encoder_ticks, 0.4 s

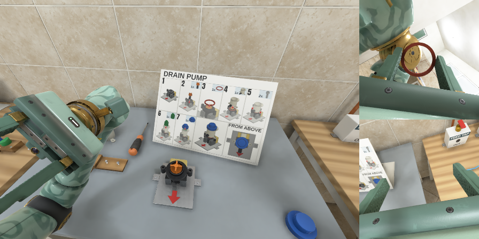R joints 66 101 -12 128 -119 96 10, 433 -422 389, 77 -8 -64, -8 -100 3, 110. L joints 48 19 -22 122 -44 130 -24, 236 211 357, -97 6 25, 23 62 75, 57. Torso joints 241. Base. Head 8 39. Camera 193 11 487, 77 10 -63, 13 -99 0
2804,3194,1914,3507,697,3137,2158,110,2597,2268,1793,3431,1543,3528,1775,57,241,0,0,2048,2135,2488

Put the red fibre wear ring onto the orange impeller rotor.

2805,3194,1912,3506,697,3136,2158,110,2676,2320,1710,3416,1234,3576,1727,47,242,0,0,2048,2135,2488
